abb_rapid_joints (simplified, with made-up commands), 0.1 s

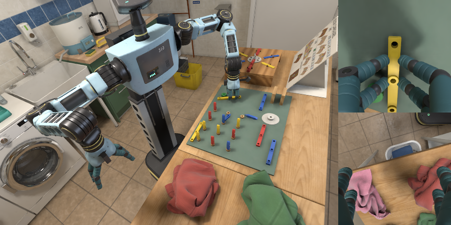R joints -52 85 70 114 -86 107 110, 361 -441 257, 0 0 -100, 0 100 0, 112, tips 19 -66 131, 19 66 131, -19 66 131, -19 -66 131. L joints 69 83 -99 127 -111 68 1, 333 311 25, 0 0 -100, 68 -74 0, 9, tips 19 12 130, 19 -14 130, -19 -15 130, -19 11 131. Torso joints 725. Base. Camera 796 -450 776, -62 40 -68, 67 71 -19
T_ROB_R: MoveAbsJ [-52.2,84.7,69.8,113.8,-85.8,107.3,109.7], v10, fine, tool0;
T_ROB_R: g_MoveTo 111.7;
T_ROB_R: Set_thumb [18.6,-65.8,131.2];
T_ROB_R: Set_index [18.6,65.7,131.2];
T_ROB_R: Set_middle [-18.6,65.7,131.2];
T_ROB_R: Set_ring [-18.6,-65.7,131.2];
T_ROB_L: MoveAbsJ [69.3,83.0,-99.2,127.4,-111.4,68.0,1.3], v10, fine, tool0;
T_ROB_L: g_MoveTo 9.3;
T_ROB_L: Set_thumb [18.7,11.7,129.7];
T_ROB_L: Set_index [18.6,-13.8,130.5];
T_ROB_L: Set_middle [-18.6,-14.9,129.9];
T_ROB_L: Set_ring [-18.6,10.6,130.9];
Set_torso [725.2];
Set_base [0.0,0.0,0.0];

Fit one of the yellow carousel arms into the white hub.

T_ROB_R: MoveAbsJ [-52.2,84.6,69.9,113.8,-85.9,107.3,109.6], v20, fine, tool0;
T_ROB_L: MoveAbsJ [72.4,87.7,-95.7,130.0,-106.2,72.6,2.3], v200, fine, tool0;
T_ROB_L: g_MoveTo 0.0;
T_ROB_L: Set_thumb [18.7,-9.9,117.7];
T_ROB_L: Set_index [18.6,20.7,108.7];
T_ROB_L: Set_middle [-18.6,17.2,110.4];
T_ROB_L: Set_ring [-18.6,-24.4,107.4];
